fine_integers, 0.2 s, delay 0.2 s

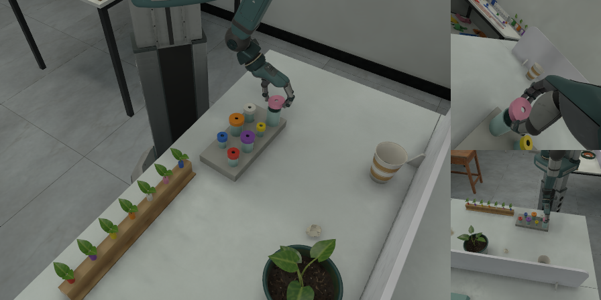R 306 279 133, 8 9 -99, 69 71 12, 48, tips 15 14 124, 24 77 125, 6 77 125. Base. Camera 1124 -114 938, -62 17 -76, 26 97 0
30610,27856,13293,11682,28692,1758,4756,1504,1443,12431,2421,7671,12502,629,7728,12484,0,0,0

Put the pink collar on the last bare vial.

29779,27475,12780,11498,28752,1729,3283,1605,2215,12353,2372,7244,12450,629,7306,12395,-4,0,-2
